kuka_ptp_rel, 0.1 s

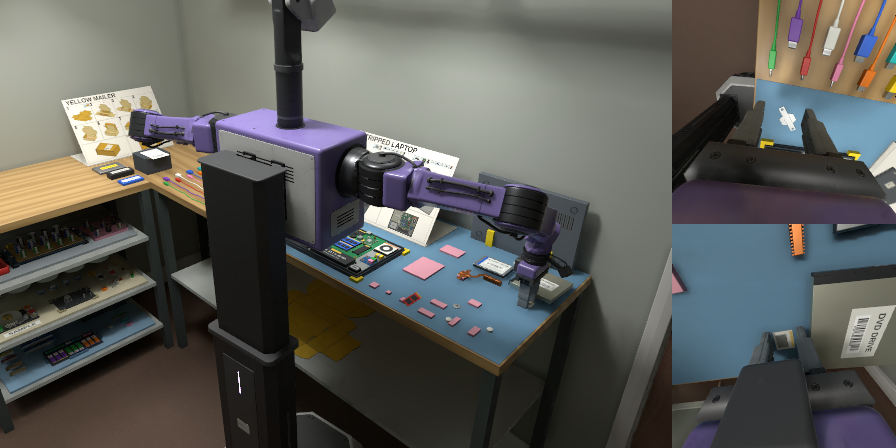R joints 93 81 56 93 -72 -69 -54, 426 -498 12, 0 0 -100, 100 -8 0, 35. L joints 92 108 64 138 -83 -89 -36, 290 381 82, 0 0 -100, 99 -10 0, 52. Torso joints 842. Base. Camera -841 -836 840, 70 55 -45, 62 -78 1

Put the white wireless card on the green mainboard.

R: GRIP(19.8)
